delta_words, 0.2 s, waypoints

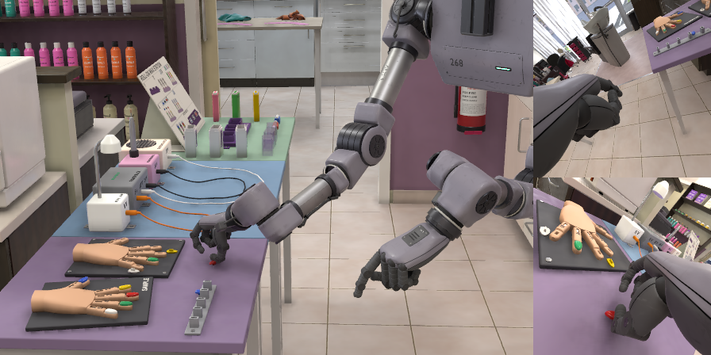R -153 726 1715, -21 97 14, -63 -25 73, 10, tips 15 29 108, 22 64 109, 5 44 74, -11 40 66, -27 38 60. L 206 614 1267, -11 99 6, 96 9 27, 0, tips 27 -83 88, 26 -110 121, 5 -41 64, -11 -37 59, -27 -37 55. Base. Camera 739, -1 30 95, 100 2 0

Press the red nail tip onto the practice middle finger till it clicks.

R right 3 up 4 near 1 tipaway 0 open 1t500499501i500500500m500500500r500500500l500500500 L right 0 tipaway 0t500500500i500499500m500501500r500501501l501501501 B500500500
